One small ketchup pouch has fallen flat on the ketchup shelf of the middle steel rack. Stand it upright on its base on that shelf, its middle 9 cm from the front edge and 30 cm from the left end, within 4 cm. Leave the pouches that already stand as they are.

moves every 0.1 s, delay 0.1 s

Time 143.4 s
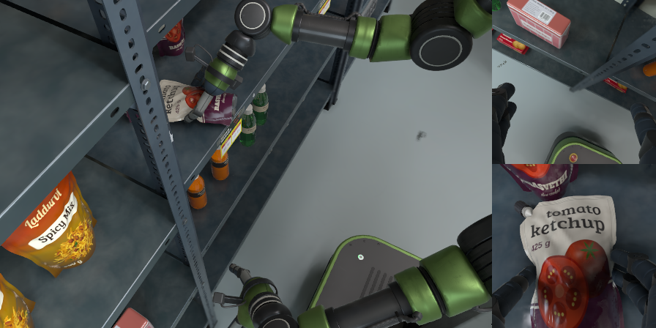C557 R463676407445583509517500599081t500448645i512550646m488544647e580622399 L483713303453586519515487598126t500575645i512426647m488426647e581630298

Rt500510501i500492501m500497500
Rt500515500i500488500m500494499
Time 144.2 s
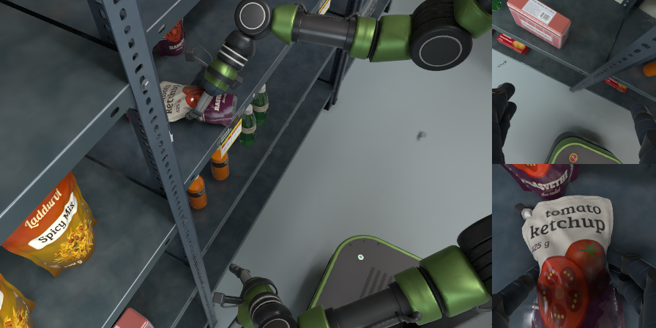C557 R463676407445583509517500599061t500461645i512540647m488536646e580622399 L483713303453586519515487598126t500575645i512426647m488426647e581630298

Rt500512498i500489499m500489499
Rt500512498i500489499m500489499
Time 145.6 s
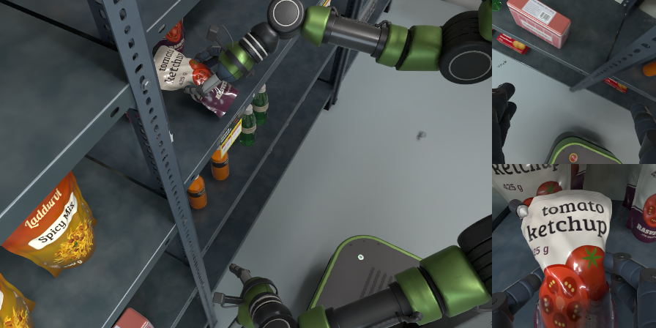C557 R464661411420557519522498598046t500468645i512531646m488530646e595628396 L483713303453586519515487598126t500575645i512426647m488426647e581630298

R506484518506503523500
R507486519506503523500t500511498m500489498
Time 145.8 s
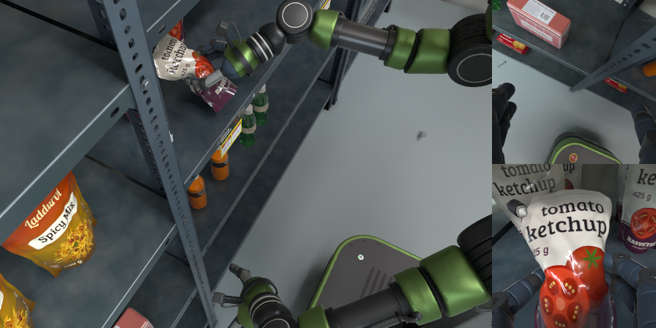C557 R464658414413545522523498597044t500468645i512531646m488529646e599629395 L483713303453586519515487598126t500575645i512426647m488426647e581630298

R507489520505503523500m500489498
R507492520506503523500t500512498i500491499
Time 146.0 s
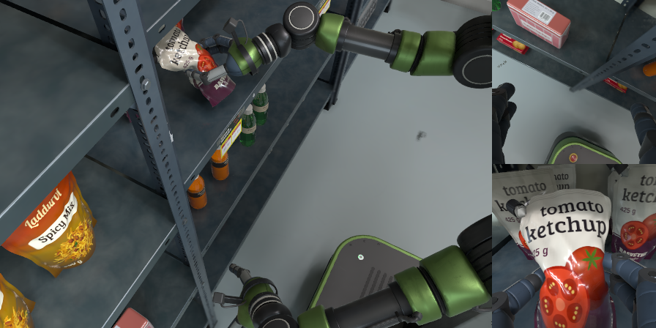C557 R465655417409533524525498597044t500469645i512530646m488529647e602630395 L483713303453586519515487598126t500575645i512426647m488426647e581630298

R506494521506503523500
R506496521506503523500
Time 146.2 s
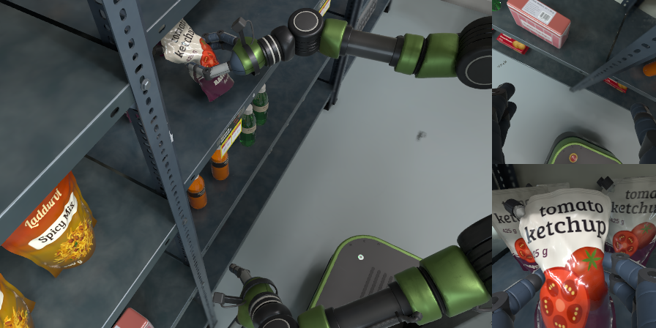C557 R466654421406520527527498596043t500469645i512530646m488528647e604630395 L483713303453586519515487598126t500575645i512426647m488426647e581630298

R505498521506503523500t500510498
R505500520506504523500t500509498i500493499m500490498
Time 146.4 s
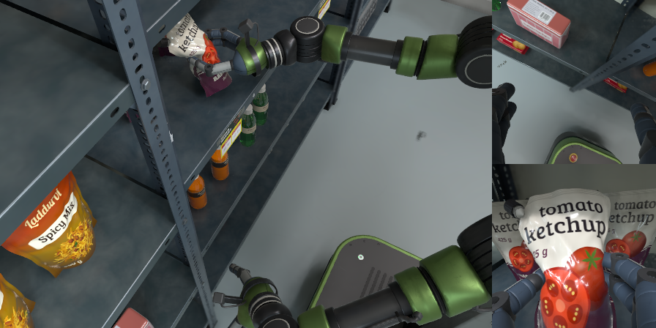C557 R467654424404508528528499596042t500470645i512529646m488528647e604630395 L483713303453586519515487598126t500575645i512426647m488426647e581630298

R504501517505504521500t500507499i500494499m500491499
R505501515504503518500i500495499m500492499
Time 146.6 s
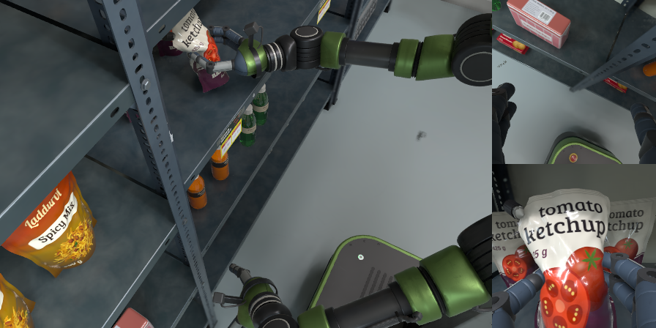C557 R467654427405495530530499595042t500470645i512529646m488528647e603630396 L483713303453586519515487598126t500575645i512426647m488426647e581630298

R504499510503502512500t500506499
Ri500495499m500492498
